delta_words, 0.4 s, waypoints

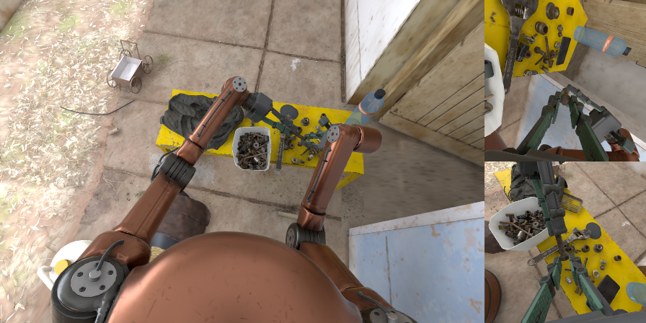R 258 809 404, -31 85 42, 48 -24 84, 20. L 185 788 439, 83 43 -36, 48 -88 6, 22. Camera 1422, 0 93 36, 100 0 0

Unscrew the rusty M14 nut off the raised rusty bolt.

R right 0 tipaway 0 close 19 L right 0 tipnear 10 ccw 6 tipleft 5 close 4
